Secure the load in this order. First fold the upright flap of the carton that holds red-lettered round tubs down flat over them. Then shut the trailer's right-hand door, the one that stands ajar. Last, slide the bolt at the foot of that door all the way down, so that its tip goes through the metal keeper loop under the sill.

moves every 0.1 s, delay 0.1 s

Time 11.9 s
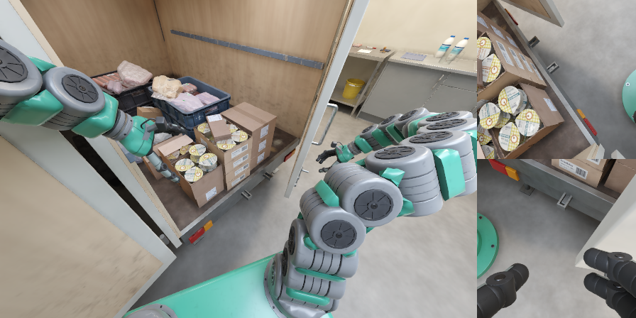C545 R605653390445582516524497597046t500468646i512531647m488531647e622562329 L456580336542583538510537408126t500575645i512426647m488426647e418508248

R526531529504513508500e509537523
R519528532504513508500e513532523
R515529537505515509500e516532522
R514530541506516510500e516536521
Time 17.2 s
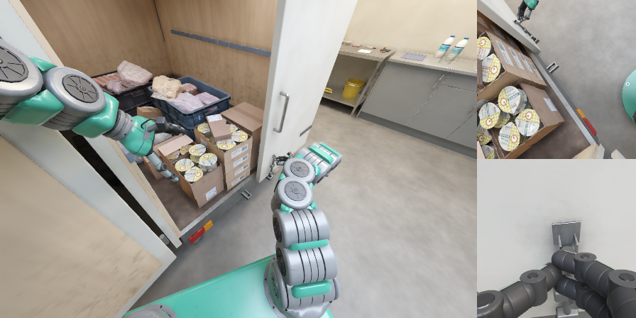C545 R569712457442545568576500565000t500496644i512504646m488505646e595628378 L456580336542583538510537408126t500575645i512426647m488426647e418508248

R499524500m500499500
R501518501
R501510500
R500503500i500499500
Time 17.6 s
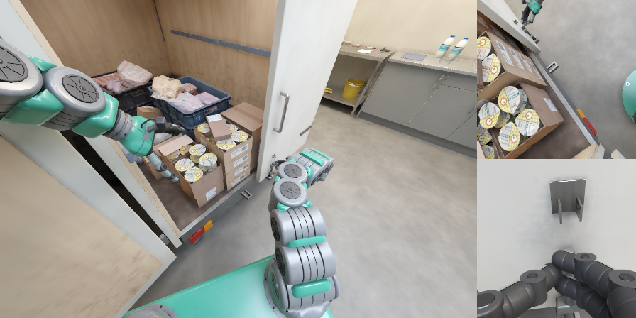C545 R569722457442545568576500565000t500496644i512504646m488505646e592638380 L456580336542583538510537408126t500575645i512426647m488426647e418508248

hold
hold
R507491492
R515479484i500501500m500502500
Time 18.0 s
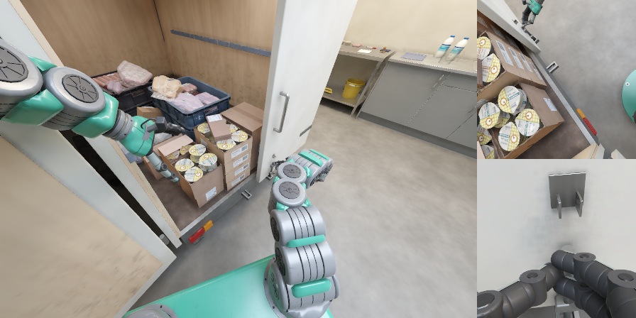C545 R569722457443545568576500564000t500495644i512504646m488504645e592638379 L456580336542583538510537408126t500575645i512426647m488426647e418508248

R523469475499501499500t500484506i500516505m500516505
R525468468497501498500t500457508i500546507m500545507
R525466465497501498500t500440504i500559503m500557504e540457461
R526465465497501498500t500444496m500547499
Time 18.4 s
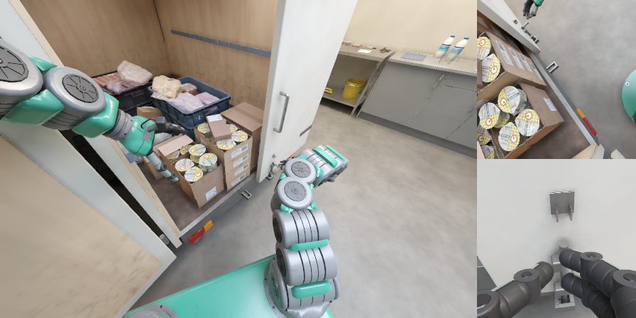C545 R577712447445547568578500563019t500481650i512518651m488518651e601626369 L456580336542583538510537408126t500575645i512426647m488426647e418508248

R527466463496502498500i500535493m500535493
R528466462496501498500t500483494
R523469467497500498500e536464463
R520475473497500498500e529469474
